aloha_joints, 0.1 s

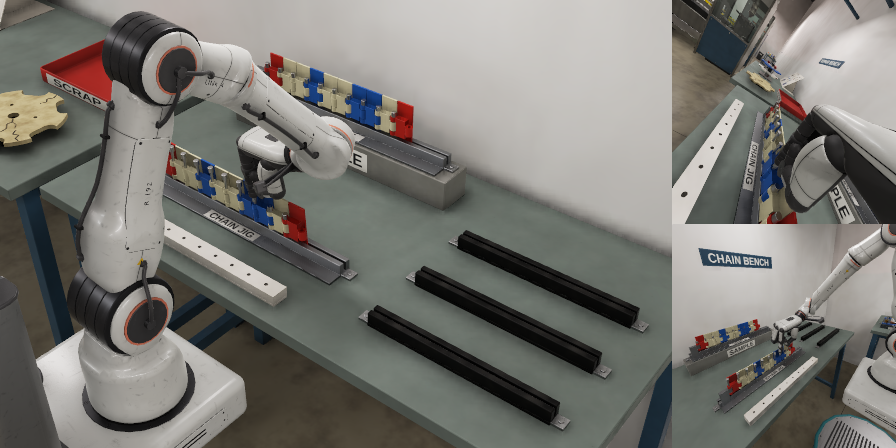R joints 3 12 125 54 70 -151, 511 192 110, 10 34 -94, 20 92 35, 0, tips 30 62 114, 24 68 177, 9 62 106, -14 57 94, -32 55 85. Torso joints 516. Base. Camera -471 -874 1097, 60 53 -60, 65 -76 -2
[0.051, 0.211, 2.186, 0.945, 1.226, -2.635, 0.00, 0.030, 0.062, 0.114, 0.024, 0.068, 0.177, 0.009, 0.062, 0.106, -0.014, 0.057, 0.094, -0.032, 0.055, 0.085, 0.516, 0.000, 0.000, 0.000]

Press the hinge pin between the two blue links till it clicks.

[0.051, 0.232, 2.193, 0.962, 1.212, -2.661, 0.00, 0.031, 0.063, 0.114, 0.024, 0.068, 0.177, 0.009, 0.062, 0.106, -0.014, 0.057, 0.094, -0.032, 0.055, 0.086, 0.516, 0.000, 0.000, 0.000]
